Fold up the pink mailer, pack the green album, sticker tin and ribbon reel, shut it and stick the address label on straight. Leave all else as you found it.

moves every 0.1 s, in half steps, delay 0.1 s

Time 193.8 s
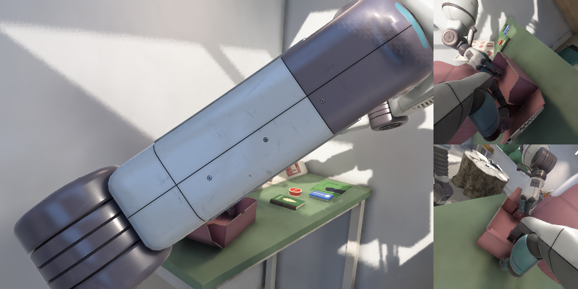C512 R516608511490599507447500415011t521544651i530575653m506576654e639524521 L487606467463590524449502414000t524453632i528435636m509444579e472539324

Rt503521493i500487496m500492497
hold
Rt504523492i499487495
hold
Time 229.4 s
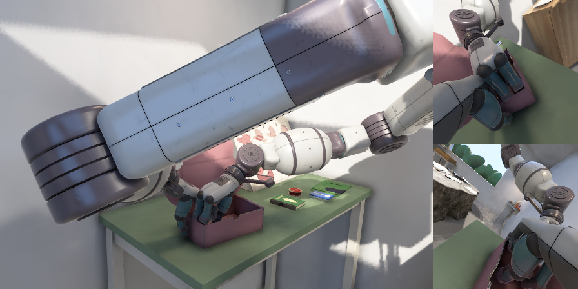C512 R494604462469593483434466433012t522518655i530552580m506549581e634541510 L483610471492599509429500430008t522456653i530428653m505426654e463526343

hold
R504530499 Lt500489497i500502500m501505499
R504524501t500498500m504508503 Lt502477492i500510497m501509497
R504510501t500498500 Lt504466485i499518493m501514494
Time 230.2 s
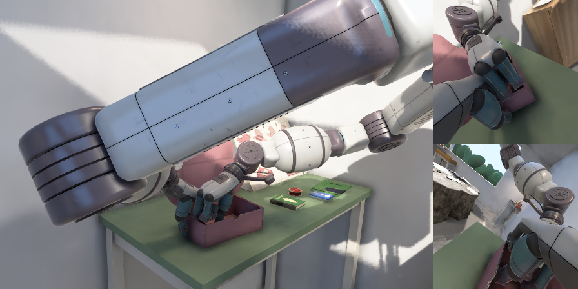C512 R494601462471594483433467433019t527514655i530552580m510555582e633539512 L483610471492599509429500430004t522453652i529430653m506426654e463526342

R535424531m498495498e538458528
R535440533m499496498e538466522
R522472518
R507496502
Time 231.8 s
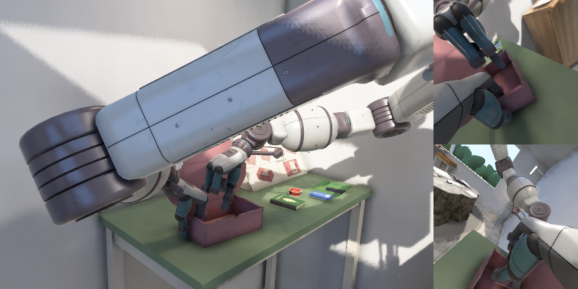C512 R502586469472595483433469433014t526513654i530549586m508547589e642529519 L483609471492599509427500432004t523452652i531429654m506426654e463526343

R587500578506498494500t498489500i500562543m499551531e576464515 L507496502i500500499
R584498577508498493500t499490500i499544511m500529505e573460513 L504486501t499500499i500500499m500498500
R583498575508498493500t500491500i499519500m500519501e570460510 L500472500i500499500m500498500e491482499
R583500573508496493500t500495500e569464506 L501448502t499503500i500496500m500495500e487472498
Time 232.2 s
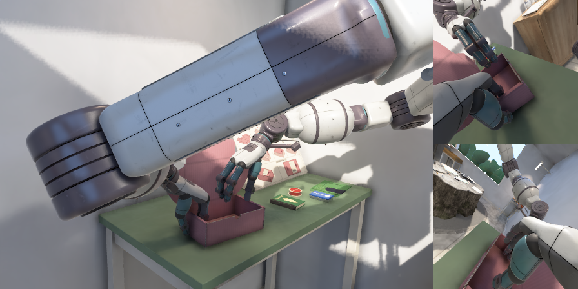C512 R520585485476596489433475430087t522501654i530610655m506608655e658522521 L484608472492599510421500439008t523455653i531427654m506425655e463526346

R583502575508496493500e566464503 L499426504t499510500i499491500m500493500e482464497
R583500575508498493500 L500410508t499515500i499487500m500490500e482462497
R584502577508498493500 L496414501t499514501i499487501m500490500e484464495
R582502577508498493500 L476430482497492497500t499512501i499489501m500489500e485466477
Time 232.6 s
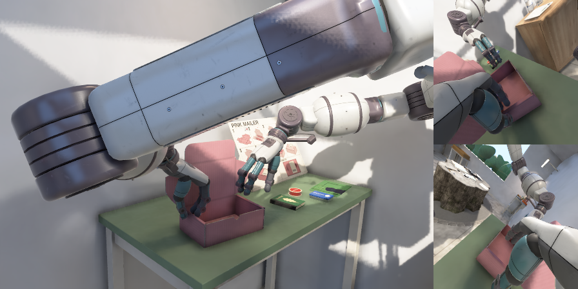C512 R537584500479598495434482428103t522496654i530619655m506619654e672514522 L484594472492599510421500439026t522464652i531418654m506418655e460519345

R582500576508498491500 L453444462494486494500t500510501i500490501m500489500e485466458
R580502576508498491500 L441454451493482492500t500511500i500490500m500489500
R578504577510498493500 L439456450494482494500t500511500i500489500m500490500
R575508582510498493500 L439454450494482494500t500509500m500493500
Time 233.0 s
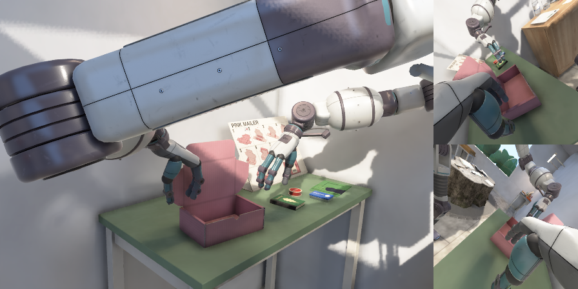C512 R554584516483599500434489426103t522496654i530619655m506620654e684508521 L476581466494600507426500433054t521478653i530404655m506403655e457512338

R569516583508498493500 L441454449494482494500
R547538580508496493500e502494499 L443454449494482494500i500499500
R522554571508496493500 L446460454492482494500
R503542545506498494500 L462472472494488495500
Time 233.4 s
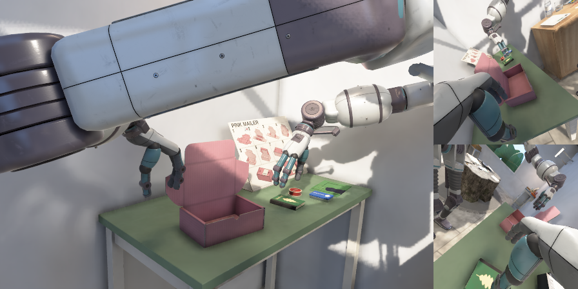C512 R568588533487599506435496424103t522496654i530619655m506620654e690504520 L464571456498600502435500424070t521487653i530396655m506397655e455506327

L484494488
hold
hold
hold
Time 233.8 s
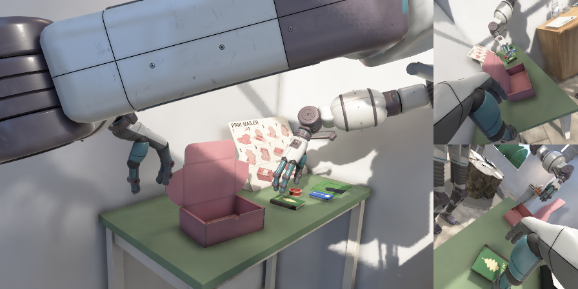C512 R568593538489599508436500423103t522496654i530619655m506620654e687506520 L459568452500600500439500421070t521487653i530397655m506396655e455504324

hold
hold
R498500499 L498500501
R498498499
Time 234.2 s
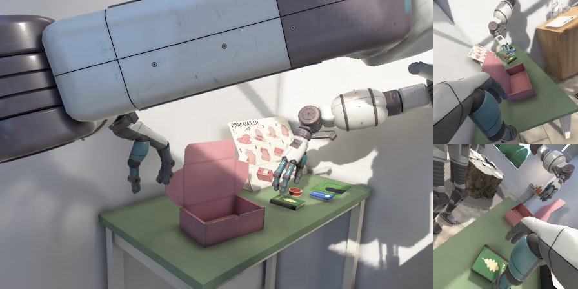C512 R569593538490599509436500423103t522496654i530619655m506620654e687506520 L460568452500600500439500421070t521487653i530397655m506396655e455504324

hold
hold
hold
R499528502
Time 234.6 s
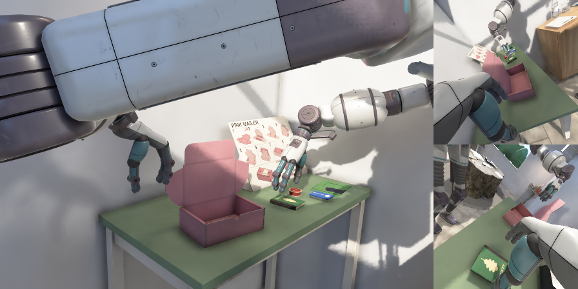C512 R568593538490599509436500423103t522496654i530619655m506620654e687506520 L459568452500600500439500421070t521487653i530397655m506396655e455504324

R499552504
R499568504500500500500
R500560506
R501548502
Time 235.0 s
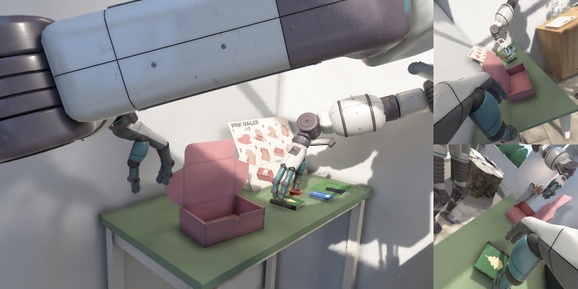C512 R568601539490599508436500424103t522496654i530619655m506620654e685510520 L460568452500600500439500421070t521487653i530397655m506396655e455504324

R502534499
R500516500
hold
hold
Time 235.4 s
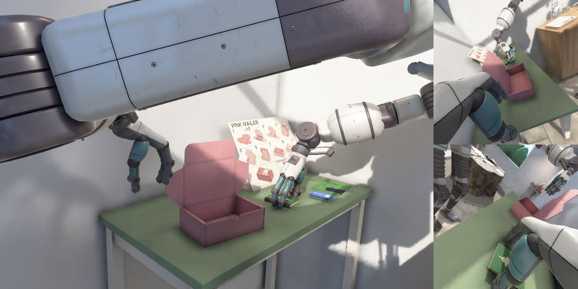C512 R568609539489599509435500424103t522496654i530619655m506620654e683513519 L459568452500600500439500421070t521487653i530397655m506396655e455504324

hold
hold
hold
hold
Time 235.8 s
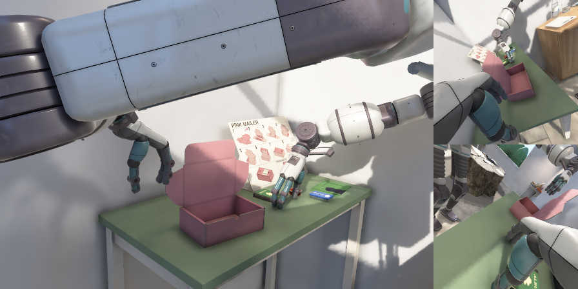C512 R568609539489599509436500424103t522496654i530619655m506620654e683513519 L459568452500600500439500421070t521487653i530397655m506396655e455504324

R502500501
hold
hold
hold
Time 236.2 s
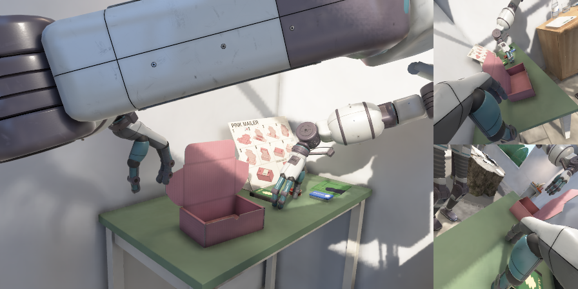C512 R568609539489599509436500424103t522496654i530619655m506620654e683513519 L459568452500600500439500421070t521487653i530397655m506396655e455504324

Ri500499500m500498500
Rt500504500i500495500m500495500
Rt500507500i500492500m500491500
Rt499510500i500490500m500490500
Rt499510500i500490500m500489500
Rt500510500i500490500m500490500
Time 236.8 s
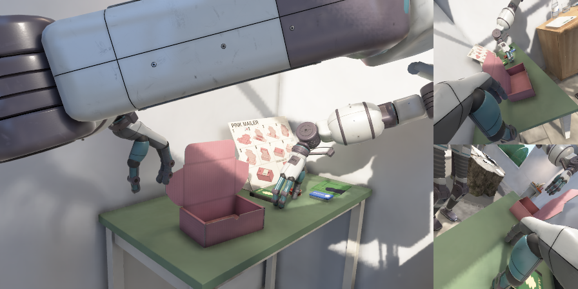C512 R568609539489599509436500424087t522503654i530611655m506611654e683513519 L459568452500600500439500421070t521487653i530397655m506396655e455504324

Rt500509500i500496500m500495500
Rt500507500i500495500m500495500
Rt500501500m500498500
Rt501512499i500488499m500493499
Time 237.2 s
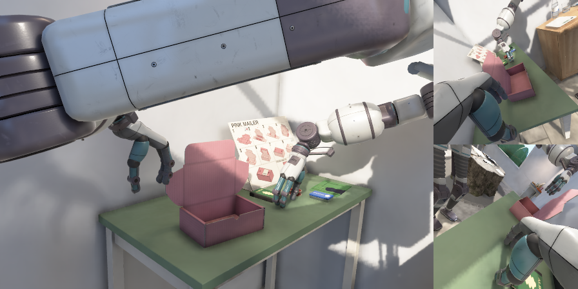C512 R568609539489599509436500424067t521515654i530602655m506601654e683513519 L459568452500600500439500421070t521487653i530397655m506396655e455504324

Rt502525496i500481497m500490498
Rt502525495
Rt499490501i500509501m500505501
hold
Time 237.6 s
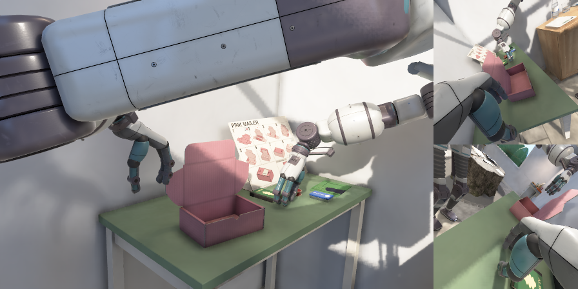C512 R568609539489599509436500424031t523536651i530584652m506591653e683513519 L459568452500600500439500421070t521487653i530397655m506396655e455504324

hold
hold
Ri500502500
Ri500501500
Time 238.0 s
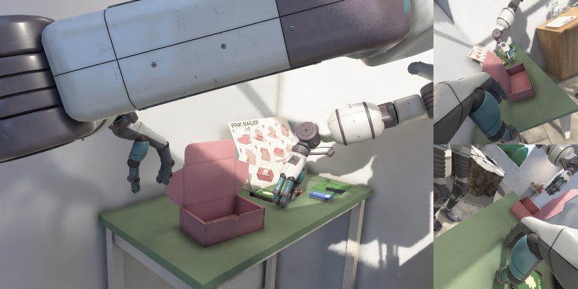C512 R568609539489599509436500424062t521517654i530599654m506599654e683513519 L459568452500600500439500421070t521487653i530397655m506396655e455504324

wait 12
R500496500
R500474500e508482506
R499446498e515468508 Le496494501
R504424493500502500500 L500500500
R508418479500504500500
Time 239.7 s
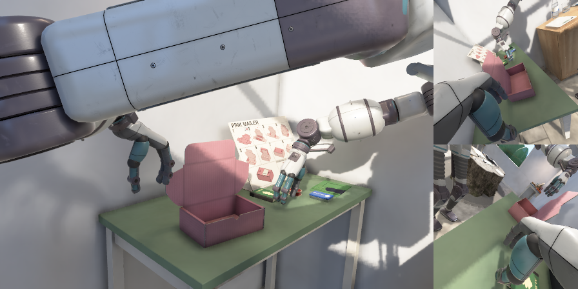C512 R568604539489599509435500424062t521517654i530599654m506599654e685510520 L460568452500600500439500421070t521487653i530397655m506396655e455504324

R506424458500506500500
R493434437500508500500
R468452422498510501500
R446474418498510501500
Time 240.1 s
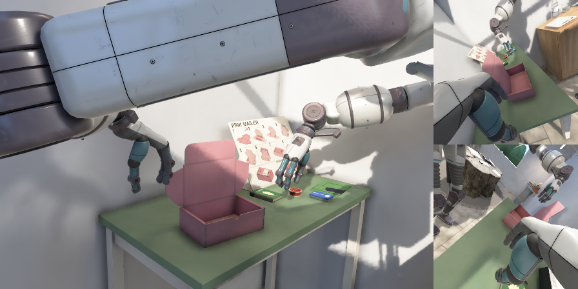C512 R569588532490599510432501426062t521517654i530599654m506599654e692503519 L460568452500600500439500421070t521487653i530397655m506396655e455503324

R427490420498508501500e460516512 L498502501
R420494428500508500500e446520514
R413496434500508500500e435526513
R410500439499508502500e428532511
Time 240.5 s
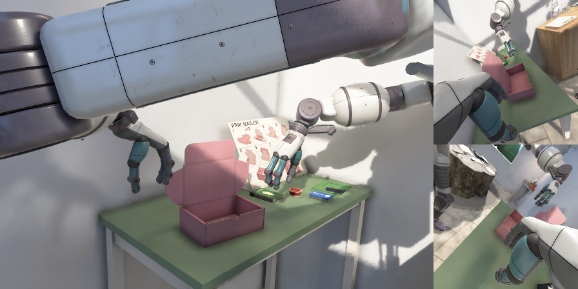C512 R556584516491599510428501431062t521517654i530599654m506599654e685505521 L459568452500600500439500421070t521487653i530397655m506396655e455503324

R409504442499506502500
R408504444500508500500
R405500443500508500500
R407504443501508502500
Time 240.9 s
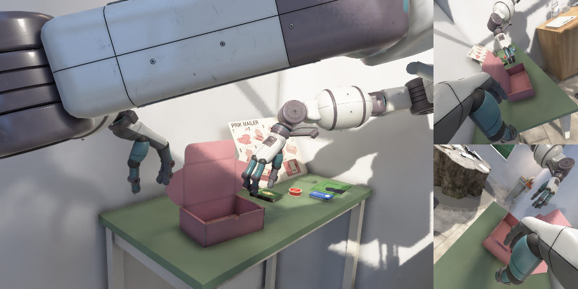C512 R537585504492599510424500435062t521517654i530599654m506599654e670512524 L460568452500600500439500421070t521487653i530397655m506396655e455503324

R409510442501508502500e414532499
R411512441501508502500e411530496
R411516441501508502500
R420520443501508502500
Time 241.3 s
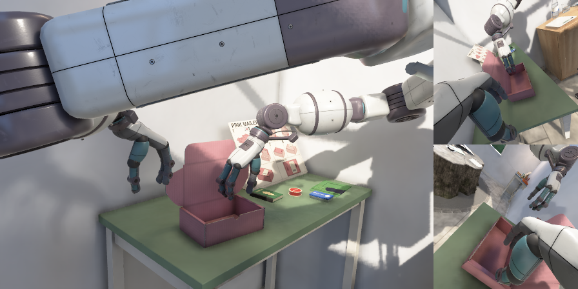C512 R518586493492599511420500440062t521517654i530599654m506599654e651519524 L459568452500600500439500421070t521487653i530397655m506396655e455503324

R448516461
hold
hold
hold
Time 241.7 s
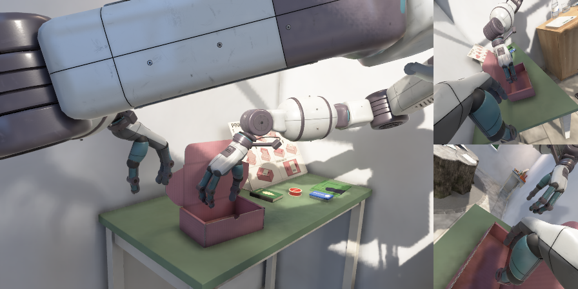C512 R506589485492599511418500443062t521517654i530599654m506599654e640524522 L459568452500600500439500421070t521487653i530397655m506396655e455503324

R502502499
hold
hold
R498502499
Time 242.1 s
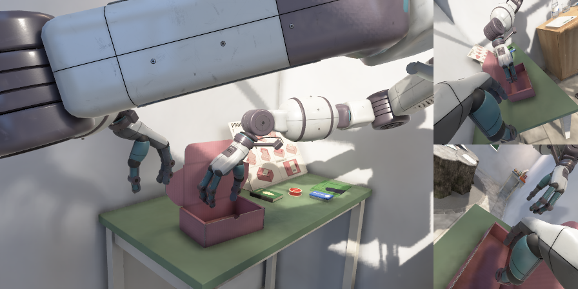C512 R507589485492599511418500442062t521517654i530599654m506599654e640524521 L460568452500600500439500421070t521487653i530397655m506396655e455503324

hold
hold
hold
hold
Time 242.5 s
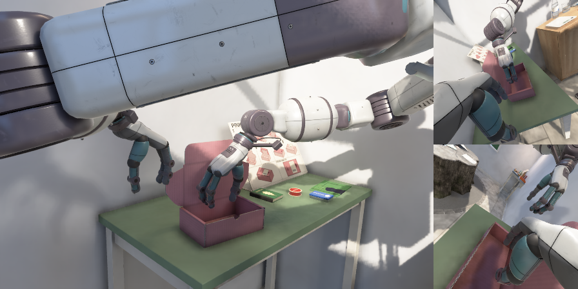C512 R507589485492599511418500442062t521517654i530599654m506599654e640524521 L459568452500600500439500421070t521487653i530397655m506396655e455503324

R536488522502498499500t500498500i500502500m500502500
R574480542t500495500i500505500m500505500
R595476559502498501500t500492500i500508500m500508500
R599484558501496502500t500490500i500510500m500510500e602458511
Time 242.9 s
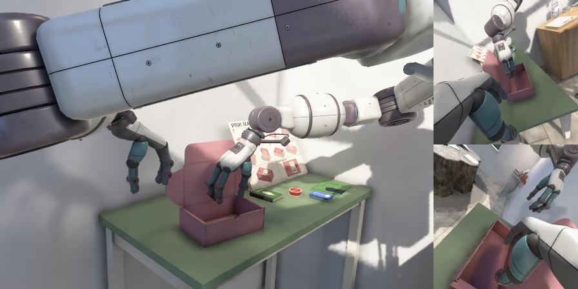C512 R516587490492599512419500442069t521514654i530603655m506603654e647521523 L459568452500600500439500421070t521487653i530397655m506396655e455503324

R595488563501496502500t500489500i500511500m500511500e598456508
R591494564500496500500t500489500i500511500m500511500e594458501
R590498562502496499500t500491500i500508500m500508500e591462495
R591498564502496501500
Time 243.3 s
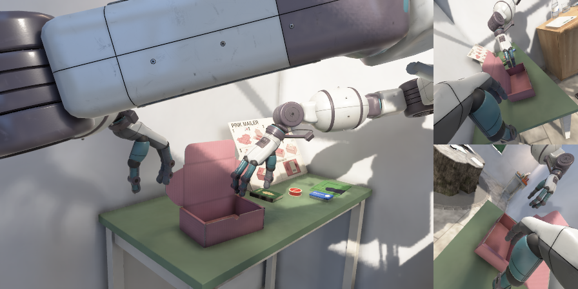C512 R535585502490599513421500439097t521500654i530617655m506617655e667513524 L459568452500600500439500421070t521487653i530397655m506396655e455503324

R591502566m500502500
R586504570500496500500
R571506581502496499500
R553514592502496499500
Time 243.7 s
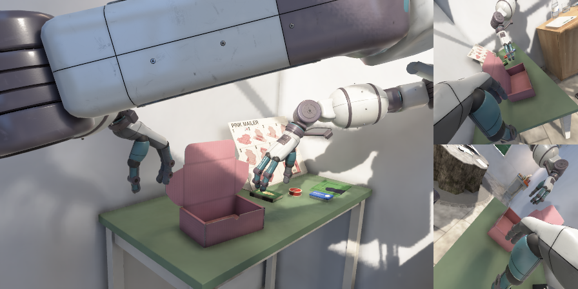C512 R553585516488598514422499437103t521496654i530619655m506620655e685506521 L460567452500600500439500421070t521487653i530397655m506396655e455503324

R533518601502496499500
R517522605e492500502
R505524607502498501500e477508507
R502522602502498501500e471512507
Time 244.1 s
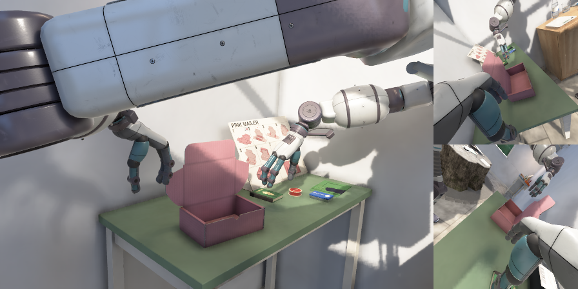C512 R559588536487598515424500435103t521496654i530619655m506620655e688504520 L459568452500600500439500421070t521487653i530397655m506396655e455503324

R503518564502498499500
R499504525
hold
hold
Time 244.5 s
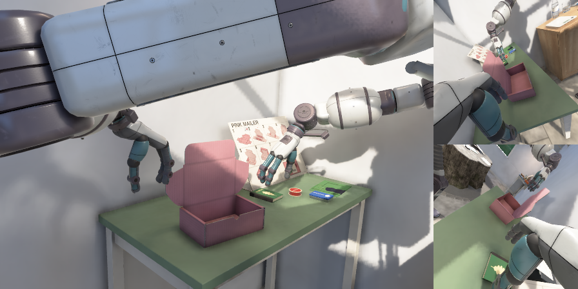C512 R559591548486598515425500434103t521496654i530619655m506620655e684506521 L459568452500600500439500421070t521487653i530397655m506396655e455503324

hold
hold
R501500502
hold
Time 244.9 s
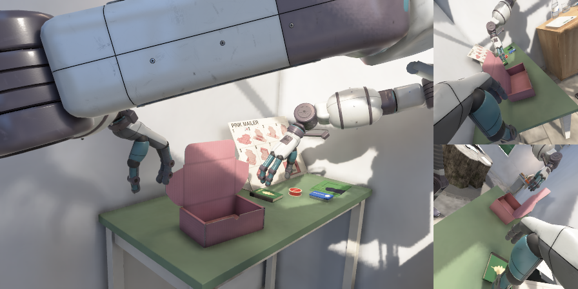C512 R560591547487598516425500434103t521496654i530619655m506620655e684506521 L459568452500600500439500421070t521487653i530397655m506396655e455503324

R501498502
hold
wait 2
R479516521500488500500
R460534539500478500500
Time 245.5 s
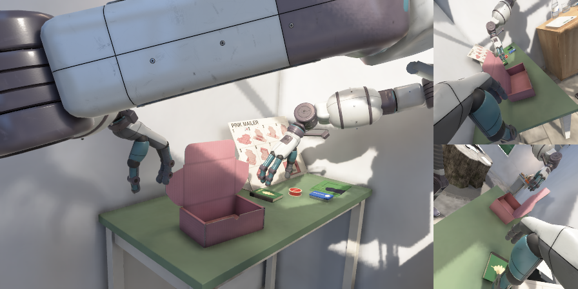C512 R560591548487598516425500434103t521496654i530619655m506620655e684506521 L459568452500600500439500421070t521487653i530397655m506396655e455503324

R451548544500476500500
R460554539500482500500
R474554525502490499500
R489554512502496499500e466522498
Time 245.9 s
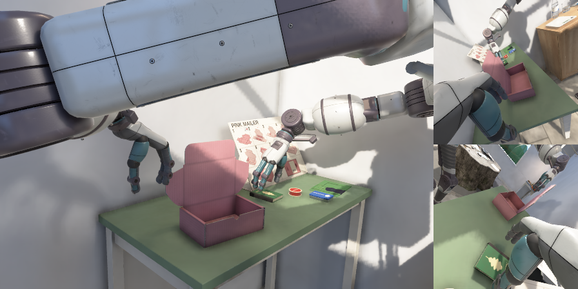C512 R552599555484598513435499424103t521496654i530619655m506620655e669514523 L459568452500600500439500421070t521487653i530397655m506396655e455503324

R499544502
R500530500
R500516500
R500506500
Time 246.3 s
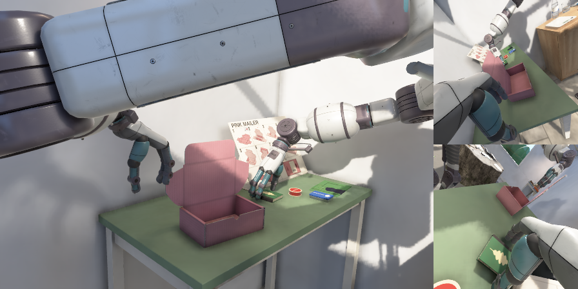C512 R550608557484598513436500423103t521496654i530619655m506620655e664518522 L460568452500600500439500421070t521487653i530397655m506396655e455503324

hold
hold
hold
hold
Ri500498500m500498500
